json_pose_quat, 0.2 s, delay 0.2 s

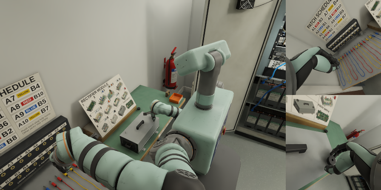R 363 -251 119, 1 0 -100, 58 -82 1, 35, tips 12 15 104, 21 63 105, 5 63 106. L 299 443 462, 0 0 -100, -99 -17 0, 0, tips 13 -35 104, 20 -41 105, 5 -41 105. Base. Camera -121 598 995, 46 -68 -57, -85 -53 -4
{"right": {"position": [0.363, -0.251, 0.119], "rotation": [0.002, 0.953, 0.302, 0.003], "gripper": 0.035, "thumb": [0.012, 0.015, 0.104], "index": [0.021, 0.063, 0.105], "middle": [0.005, 0.063, 0.106]}, "left": {"position": [0.299, 0.443, 0.462], "rotation": [0.001, 0.765, -0.644, 0.002], "gripper": 0.000, "thumb": [0.013, -0.035, 0.104], "index": [0.020, -0.041, 0.105], "middle": [0.005, -0.041, 0.105]}, "base": [0.000, 0.000, 0.000]}

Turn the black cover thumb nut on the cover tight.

{"right": {"position": [0.362, -0.254, 0.118], "rotation": [-0.002, 0.743, 0.669, 0.001], "gripper": 0.036}, "left": {"position": [0.299, 0.440, 0.463], "rotation": [0.000, 0.765, -0.644, 0.001], "thumb": [0.013, -0.039, 0.103], "index": [0.020, -0.040, 0.105], "middle": [0.006, -0.040, 0.105]}}
